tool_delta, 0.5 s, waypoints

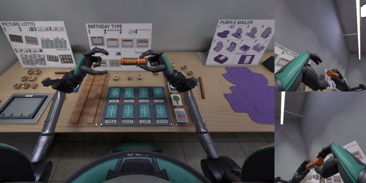R 23 247 329, -100 0 0, 0 -65 76, 20, tips 15 28 124, 24 63 125, 7 62 125, -10 43 56, -22 42 51. L -141 251 327, 100 0 0, 0 64 -77, 64, tips 15 -7 124, 24 -87 126, 6 -86 126, -10 -40 66, -21 -39 59. Base. Head 0 48. Camera 493, 0 82 57, 100 0 0

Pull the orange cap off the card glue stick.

R500500500500500500485t501518495i499491497m500492497r500500500l501499501 L499500587499500500475t500487500i500513500m500513500r500500500l500500500 B500500500 E500500
